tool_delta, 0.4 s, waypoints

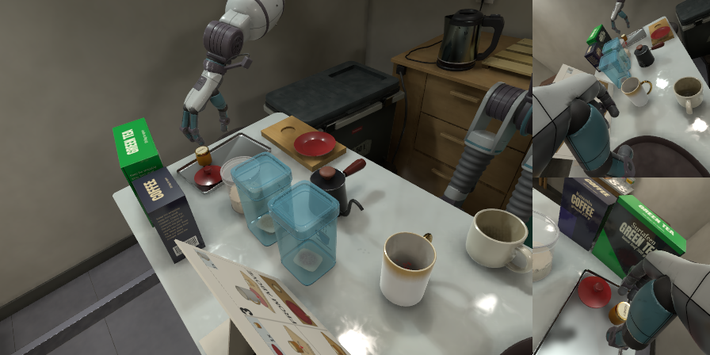R -229 509 823, 1 100 -1, -79 0 -61, 61, tips 21 17 153, 29 98 155, 6 99 154. L 356 352 185, 1 100 -1, 83 -1 -56, 35, tips 23 -20 140, 23 -96 141, 8 -54 93. Base. Camera 618, -9 65 76, 99 14 0

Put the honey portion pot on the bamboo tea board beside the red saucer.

R473537495500498523500t500500500i500500500m500500500 L500500500500500500500
